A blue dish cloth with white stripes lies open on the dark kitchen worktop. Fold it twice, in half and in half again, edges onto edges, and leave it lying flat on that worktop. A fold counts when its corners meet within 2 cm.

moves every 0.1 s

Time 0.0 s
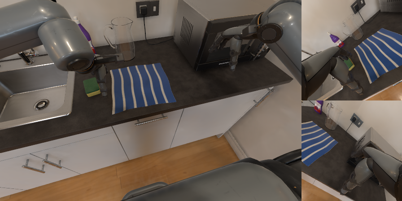C553 R562574355500600500473500596096t517487622i529606624m506607625r482607621e615571268 L453582332500600501527501404096t517513622i529394623m506393625r482393621e382535264

Lr500501500
R495502502t500506502i499494501m500494500r501494500 L500502503t500495502i499506501m500506500r501506500
R487506505500501500500t500511502i499489501m500488500r501488500 L500505508500501500500t500489502i499511501m500512500r501512500
R479510509500502500500t500512501i499489501m500488500r501489500 L500509514500502500500i499511501m500512500r501512500
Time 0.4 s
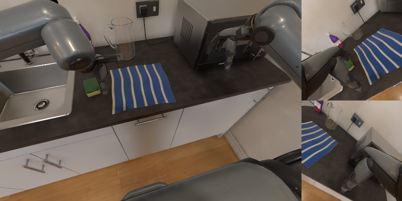C553 R558576356500600499474500597085t517495624i528597625m506598625r483598621e614570269 L453584335500600501526501404086t517505624i528403625m506402625r483402621e382535265

R471514512500502500500t500512500i499488500m500488500r501489500 L499513518500502500500t500489500i499512500m500512500r501512500
R466518515500502500500t500510500i500495500m500490500r501490500 L499515521500502500500t500490500i500505500m500510500r500505500
R462520516t500504500i500496500m500495500r500495500 L500517524t500492500i500504500m500505500r500505500
R460521517501502500500t500502500i500499500m500501500r500496500e489494529 L501519524500502500500t500496500i500503500m500503500r500504500
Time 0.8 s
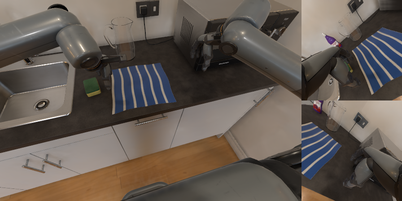C553 R543584362501600499477501597066t517506624i527589625m506588625r484588621e613564278 L453591345500600500524500403066t517494624i527411625m506412625r484411621e385539269

R461523517t500508500i500495500m500499500e483505531 L500519524t500497500
R461524517501502501500t500501500i500498500m500498500e479513531 L500520524500501499500t500487500i499508500m500504500
R461525516t500506500i500497500m500497500e475519530 L500520523501502499500t500498500i500502500m500501500
R461527515500501501500t500498500i500499500 L500522521501502500500t500489499i500507500m500504500
